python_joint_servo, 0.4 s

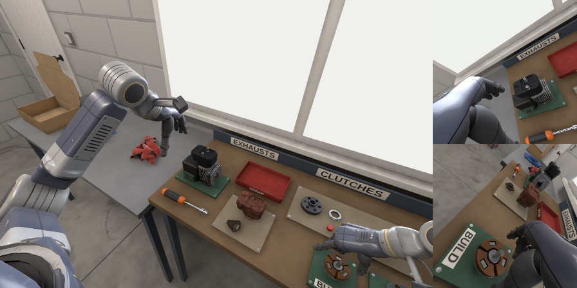R joints 65 76 -101 92 108 -55 -60, 453 -198 898, 3 2 -100, 23 97 2, 65, tips 16 -6 124, 15 103 125, 6 44 74, -10 41 63, -21 40 57. L joints 57 76 -50 100 60 -98 25, 517 303 1126, 0 0 -100, -100 0 0, 96, tips 15 12 123, 21 -106 124, 4 -106 125, -13 -107 122, -28 -104 102. Torso joints 600. Base. Camera 115 29 1475, 75 27 -61, 34 -94 0
right.servo_j([1.126, 1.333, -1.770, 1.612, 1.880, -0.952, -1.040])
right.gripper.move(0.065)
right.move_thumb(0.016, -0.006, 0.124)
right.move_index(0.015, 0.103, 0.125)
right.move_middle(0.006, 0.044, 0.074)
right.move_ring(-0.010, 0.041, 0.063)
right.move_little(-0.021, 0.040, 0.057)
left.servo_j([0.994, 1.327, -0.877, 1.737, 1.048, -1.711, 0.440])
left.gripper.move(0.096)
left.move_thumb(0.015, 0.012, 0.123)
left.move_index(0.021, -0.106, 0.124)
left.move_middle(0.004, -0.106, 0.125)
left.move_ring(-0.013, -0.107, 0.122)
left.move_little(-0.028, -0.104, 0.102)
torso.move(0.600)
base.move(0.000, 0.000, 0.000)

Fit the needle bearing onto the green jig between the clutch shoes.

right.servo_j([1.128, 1.341, -1.761, 1.617, 1.884, -0.959, -1.034])
right.gripper.move(0.062)
right.move_thumb(0.015, 0.001, 0.124)
right.move_index(0.015, 0.097, 0.126)
right.move_ring(-0.009, 0.041, 0.066)
right.move_little(-0.021, 0.039, 0.059)
